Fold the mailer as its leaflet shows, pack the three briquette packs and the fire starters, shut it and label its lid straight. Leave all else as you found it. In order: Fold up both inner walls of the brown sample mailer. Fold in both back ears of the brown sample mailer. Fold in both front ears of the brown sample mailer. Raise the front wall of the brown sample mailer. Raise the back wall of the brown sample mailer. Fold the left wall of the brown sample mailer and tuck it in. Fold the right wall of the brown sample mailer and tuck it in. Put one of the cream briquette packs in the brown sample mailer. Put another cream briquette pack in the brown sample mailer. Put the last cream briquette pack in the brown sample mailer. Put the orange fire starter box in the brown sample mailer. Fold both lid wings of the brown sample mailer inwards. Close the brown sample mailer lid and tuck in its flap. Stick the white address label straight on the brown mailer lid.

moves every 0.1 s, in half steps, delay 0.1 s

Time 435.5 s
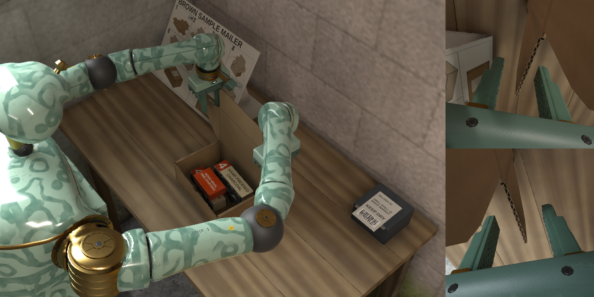C549 R518778468500600500583500555033e506727396 L475777535500600500417500445020e405730521

R498500499500500500482
hold
hold
R498500499500504500500 L498498499500498500500
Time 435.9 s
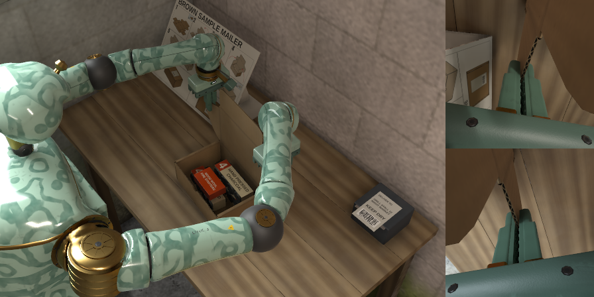C549 R518778467500600500583500555002e505727396 L475777535500600500417500445002e405730521

R493500496501518498500 L494498495500482500500
R485500493501536498500 L488498490500464500500
R481500492501548498500 L484498484501452498500
R478500492500552500500 L483498480500448500500
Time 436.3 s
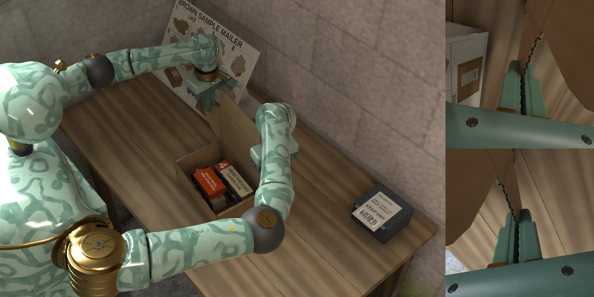C549 R516778467500600500590500544002e506726395 L474777534500600500424500435002e403730522

R475500495500554500500 L484498479500446500500
R476500498500556500500 L488498477500446500500
R474500499502556501500 L489500475498446499500
R473500501503554500500 L491500474500446497500
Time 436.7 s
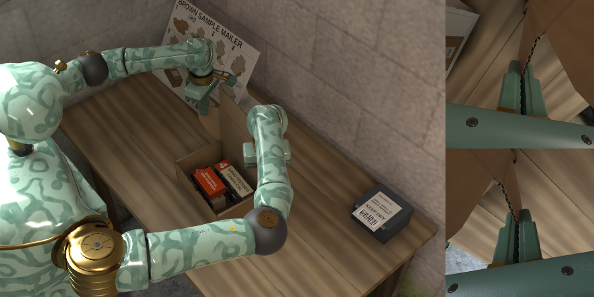C549 R511778465500600500600500503002e507724393 L470777529500600501459501409002e399730525

R472500503504554498500 L492500472501446496500
R472500505504554498500 L495500472501446496500
R472500508504554498500 L496500473501448496500
R474500509504554498500 L497500472501448496500
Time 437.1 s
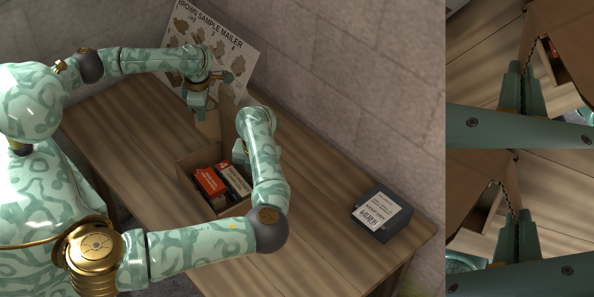C549 R506778466503600502594498465002e508722392 L469778524502600502497502400002e396730527

R475502511505554497500 L500502472501448493500e496502502
R476502514507554498500 L500502472501448493500e496504502
R474502512508552496500 L500504472502448488500
R474506512512550492500e498500506 L500506472504450485500
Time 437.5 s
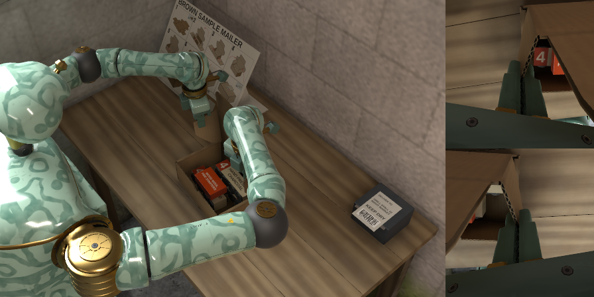C549 R501779468506600504573498431002e507720394 L469778518506600504535501406002e395729528

R471510507517546486500e500506497 L496512471506454477500
R467516502522536480500 L489518473512464471500
R467526493528522469500 L479526475518478463500
R467532486529510462500 L475534477525490458500
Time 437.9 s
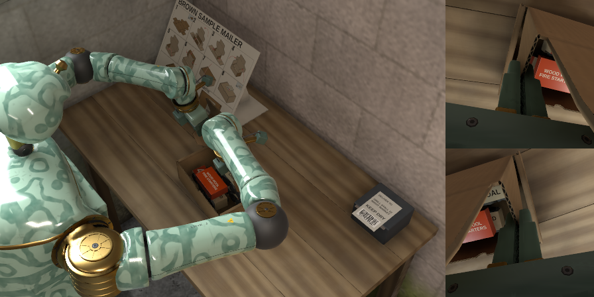C549 R495782469521597514549502413002e507720394 L468781513521597514561498421002e390732530

R470540483529504459500 L471540478526496456500
R474542484529502456500 L474544481529500456500
R477546486530500455500 L479546485530500455500
R481546489529500456500 L483546486527500458500
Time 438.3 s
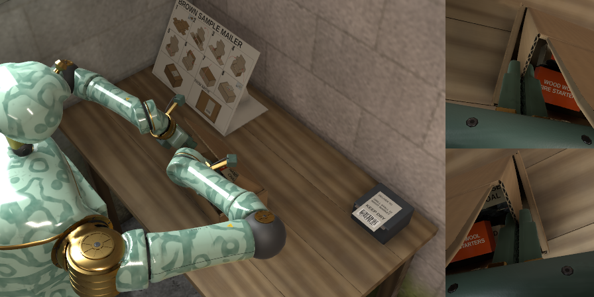C549 R489791465550581532548506412002e507727393 L462790509549580533562494422002e377743531

R485540493524500462500e474576507 L486542488524502462500
R490532494520500470500e473574495 L491534490519502471500
R494518495510500482500e482550493 L495520493513502485500
R498506499504500493500 L498508496
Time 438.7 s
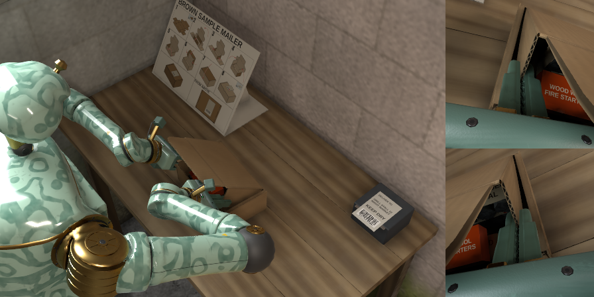C549 R487799464567560544549509413002e502742393 L460797507567559545561491421002e367754527

hold
hold
R502498501500498497540 L501500498500502500540
R502498501500498497540 L501500498500502500540
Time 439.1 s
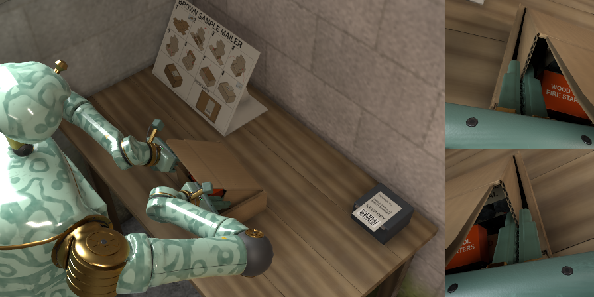C549 R486799464567559545549509413002e501744393 L460798507567558545561491421002e367755527

R500500500498500499540 L500500500502500501540
R500500500498500499534 L500500503502500501534
hold
hold
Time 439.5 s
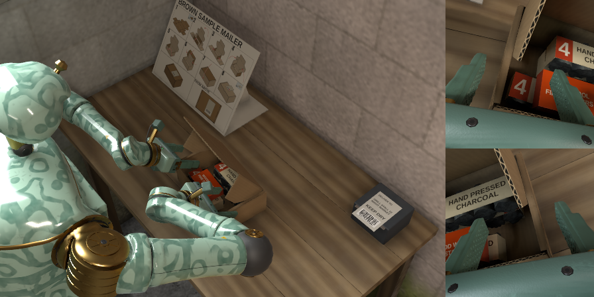C549 R486799464567559545550509414075e501745393 L460798507568558545560491421072e367755527

R500498497502498501500 L497498500499502502500
R500492487506488508500e516492459 L489494504491512498500
R502486476514474514500e529484415 L480488509481526492500
R506484468522460521500e537460380 L473484514473538488500
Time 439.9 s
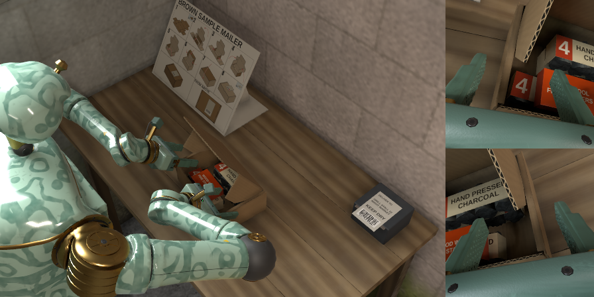C549 R487798463563560550554513417075e502744390 L459797508571559538556487418072e365753528

R510482466526454525500 L471484520468546489500
R510480466526460532500 L474484522474548497500
R507478467521470541500 L475484524485548506500
R504474470513482550500 L481484523499546520500e502402525
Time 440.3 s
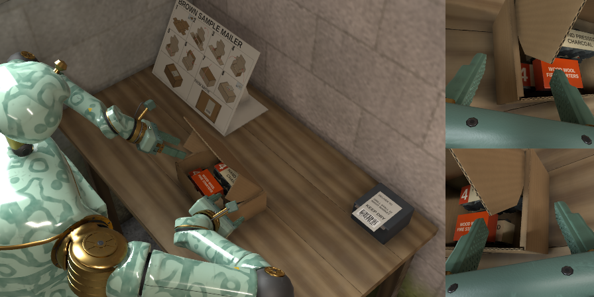C549 R488794456533558574569539439075e509733365 L453794512580560503527469409072e348738536

R502468473508492559500 L487482525511546530500e535390524
R502466476506498562500 L488482524519546537500e557386516
R502466476504498564500 L487482528522544539500e559396507
R501464477504498564500 L486480530522544539500e546434502
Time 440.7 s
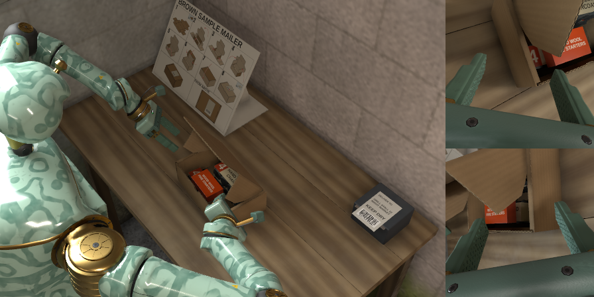C549 R489788450505561579550567445075e508722348 L450791516564575485502480402072e352717540

R501462477506498565500 L485480524522546539500e541466498
R501460480506500565500 L490478512523548535500
R505458481506500565500e499436507 L495476506527548527500
R506460490504500564500e501462511 L498476499529550522500
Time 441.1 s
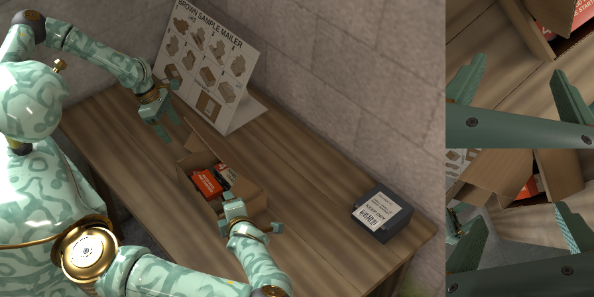C549 R489780446478554581514584448075e507709343 L448787520538591483473493404072e361707540

R503464500503498562500e505486519 L502476494531550518500
R504464514504498564500e508500525 L504474493533550517500
R506464521506498562500e509518526 L504476493531550516500
R508464522506498562500 L505476494528548516500
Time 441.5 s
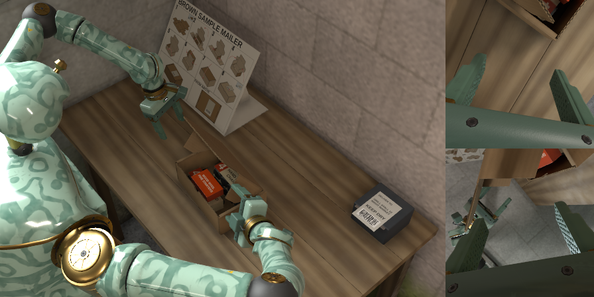C549 R490772447457536583475583451075e508705346 L448782519522597494440508420072e371701538

R508466522504500561500 L502482494525542513500
R509464523505500559500 L504482495522534511500
R509466520506500552500 L503486497516524508500
R507472516505500544500 L500492497509514505500
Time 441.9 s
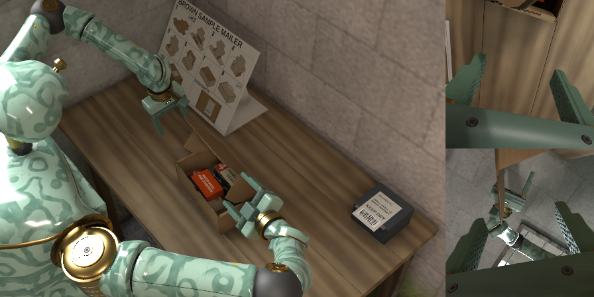C549 R492765452446512583443567453075e510709353 L449778518513599506420514442072e378696535

R507480511503500531500
R502488507502500517500
hold
hold
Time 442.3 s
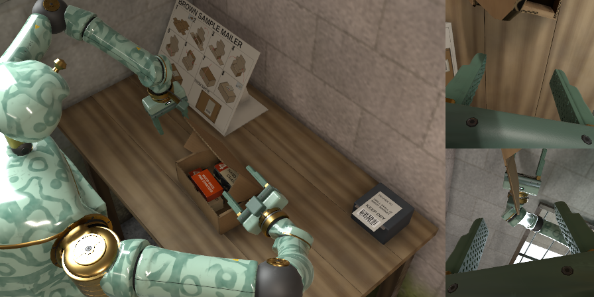C549 R493762454444500583431556454075e510712357 L449778518512599508417514446072e380695534

hold
R486500520500500500500
R474498541499500502500
R465498554
R468496554
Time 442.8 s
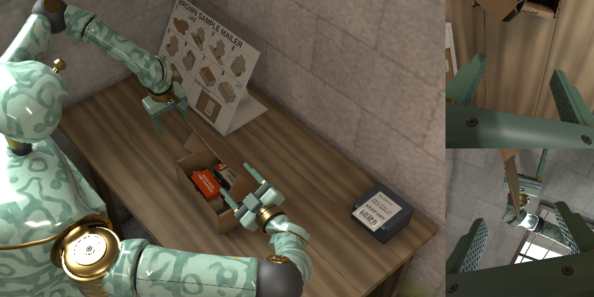C549 R491762458444500583431555454075e511712360 L449778518512599508417514445072e380695534

R472498547
R478498536499502502500
R486498520
hold
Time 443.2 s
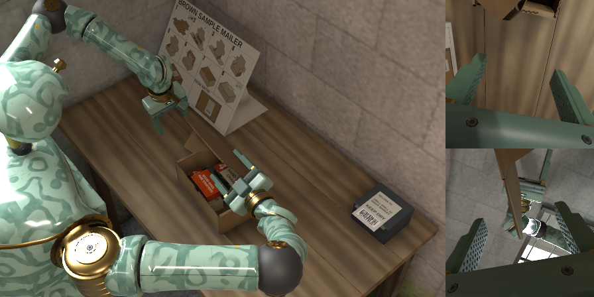C549 R485762468445500583430555453075e511714367 L449778518512599508417514445072e380695534

hold
hold
R498500499500500500460
R498500499500500500460
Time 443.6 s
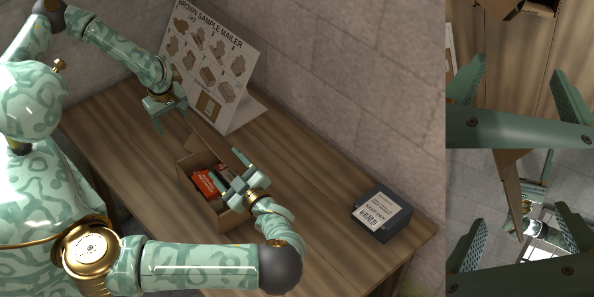C549 R485761469445500583430554454075e511714368 L449778518512599508417514445072e380695534

R500500500500500500460
R500498500500500500465
hold
hold
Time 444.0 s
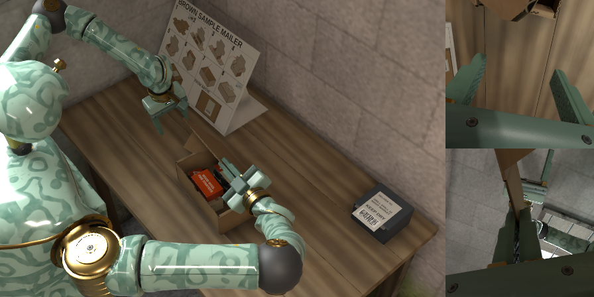C549 R485761469445500583430554454002e511714368 L449778518512599508417514445072e380695534

R494504495508498491500
R486510491516498474500
R480518486524500462500
R479524485530500455500
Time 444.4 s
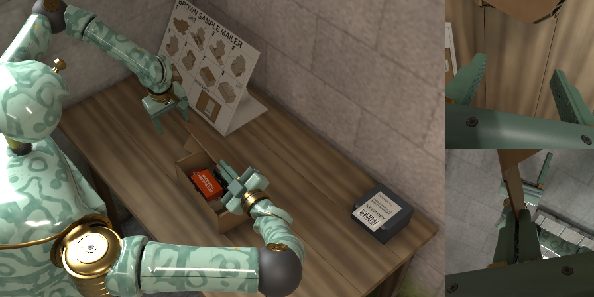C549 R483763468445500583437565458002e511715367 L449778518512599508417514445072e380695534

R479526485533500452500
R482528487532500449500
R483530489532500449500
R485532490532500449500
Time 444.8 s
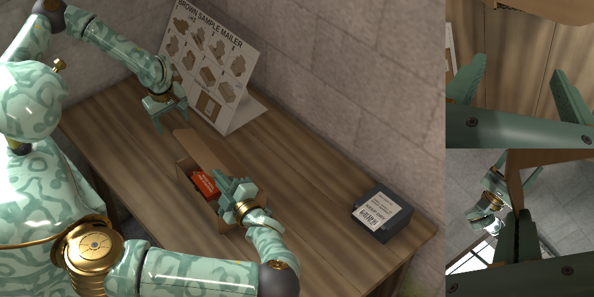C549 R479768465445500583463590476002e510722362 L449778518512599508417514445072e380695534

R486532491532500449500
R491532492531500450500
R492534494531500450500
R494534495532500449500
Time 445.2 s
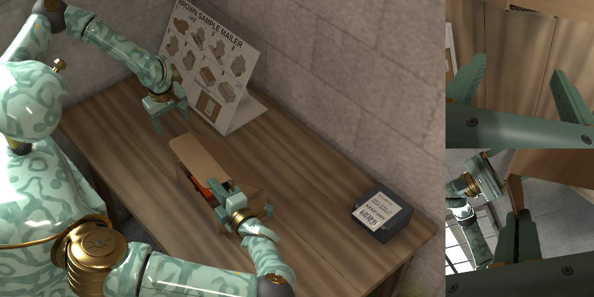C549 R476774463445500583493600496002e509730360 L449778518512599508417514445072e380695534

R497534497531502450500e494530501
R500532500531502450500
R502532501531502450500 L507498482501500498500
R503530503531502450500 L521492453504500493500
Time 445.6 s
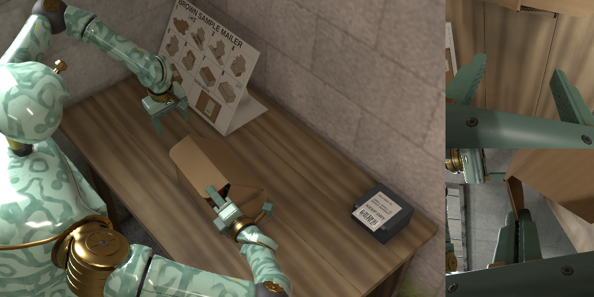C549 R475782463444500583532592522002e507737359 L449778518512599508417514445072e380695535

R504530501531502450500 L535492427506500490500
R507530504531502450500 L542494418506500489500
R509526505528502453500 L549502416506500492500e576488459
R509520505524502462500 L552510419504500495500e582494451
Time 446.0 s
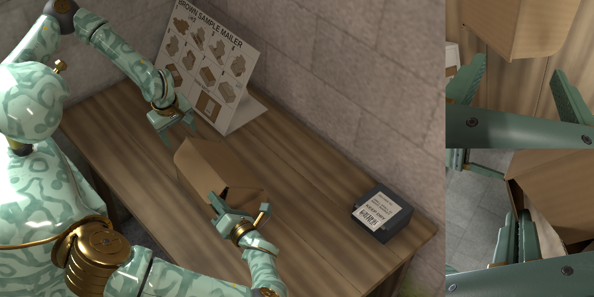C549 R476788463444499583560568541002e505743360 L457776503518598512419522446072e388693530

R506512502515502476500 L556520424501500496500e577504452
L556528430e571520452
R502502501501502496500 L551532441
L542530459
